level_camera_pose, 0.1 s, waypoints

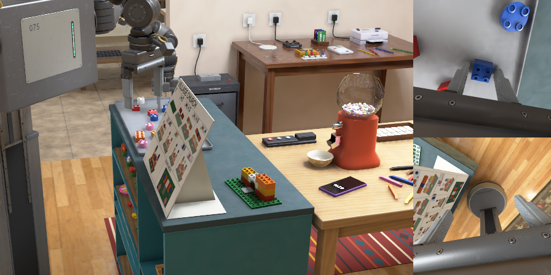R -144 441 1413, 0 100 0, -51 0 -86, 110. L -153 781 2372, 0 100 0, 100 0 2, 44. Base. Camera 803, 1 36 93, 100 -2 0
R464610603500600500449500414110 L462695843500600500600500502044 B500500500

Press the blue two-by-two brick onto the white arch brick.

L462695843500600500600500501004
